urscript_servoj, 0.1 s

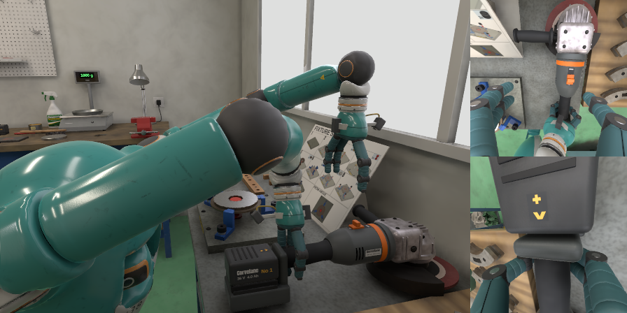R joints 149 18 -105 83 -66 87 160, 451 60 61, 11 -36 -92, -26 89 -38, 18, tips 0 -20 143, 12 14 145, -12 16 145. L joints 137 62 -77 76 -71 107 -24, 567 180 234, 0 0 -100, 30 -95 0, 109, tips 0 63 146, 12 -62 147, -12 -63 146. Torso joints 342. Base. Camera 398 -487 455, -12 96 -26, 99 12 -1
servoj([2.5928, 0.3153, -1.8308, 1.4562, -1.1466, 1.5139, 2.7894]) # right
rq_move(218) # right
set_thumb([0.000, -0.020, 0.143]) # right
set_index([0.012, 0.014, 0.145]) # right
set_middle([-0.012, 0.016, 0.145]) # right
servoj([2.3900, 1.0742, -1.3456, 1.3351, -1.2390, 1.8631, -0.4200]) # left
rq_move(35) # left
set_thumb([0.000, 0.063, 0.146]) # left
set_index([0.012, -0.062, 0.147]) # left
set_middle([-0.012, -0.063, 0.146]) # left
set_torso([0.342])
set_base([0.000, 0.000, 0.0000])

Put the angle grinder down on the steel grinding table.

servoj([2.5907, 0.3170, -1.8307, 1.4596, -1.1459, 1.5104, 2.7895]) # right
rq_move(119) # right
set_thumb([0.000, -0.043, 0.145]) # right
set_index([0.012, 0.042, 0.146]) # right
set_middle([-0.012, 0.043, 0.145]) # right
servoj([2.3990, 1.0688, -1.3432, 1.3245, -1.2366, 1.8746, -0.4201]) # left
set_thumb([0.000, 0.063, 0.145]) # left
